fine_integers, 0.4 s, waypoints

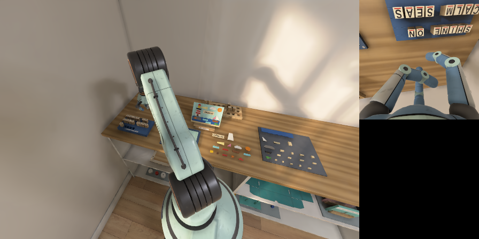R 413 -470 114, 14 -9 -99, 83 -53 17, 36, tips 0 28 102, 21 12 147, -21 12 146. Base. Head -73 46. Camera -8 133 728, 20 -67 -72, -96 -28 0
41278,-47050,11445,26266,14299,1135,3578,0,2846,10242,2146,1222,14677,-2115,1241,14643,0,0,0,-12826,8005

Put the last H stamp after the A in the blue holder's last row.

32479,-55347,11411,28688,8514,19,3538,0,2840,10174,2150,1235,14672,-2122,1253,14639,-3,0,0,-12813,7997
